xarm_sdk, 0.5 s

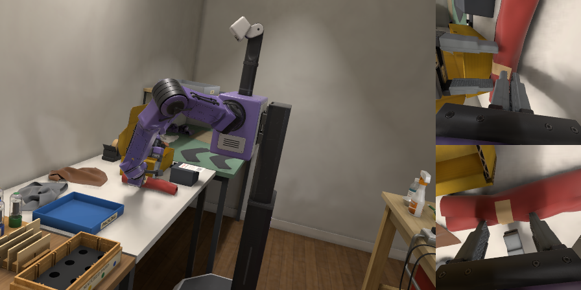R 385 164 63, -2 31 -95, -100 -6 0, 68. L 382 212 50, 16 -83 -54, -3 54 -84, 7. Base. Camera -161 1491 554, 19 -96 -22, -96 -23 17
right.set_servo_cartesian([385.1, 164.1, 63.5, -180.0, 17.8, -86.6])
right.set_gripper_position(615)
left.set_servo_cartesian([382.3, 211.9, 49.6, -122.7, 3.4, -171.3])
left.set_gripper_position(64)
base.move(0.0, 0.0, 0.0)

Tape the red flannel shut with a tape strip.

right.set_servo_cartesian([385.2, 164.3, 62.5, -180.0, 17.7, -86.5])
left.set_servo_cartesian([383.7, 200.8, 46.6, -122.7, 3.4, -171.3])
left.set_gripper_position(36)
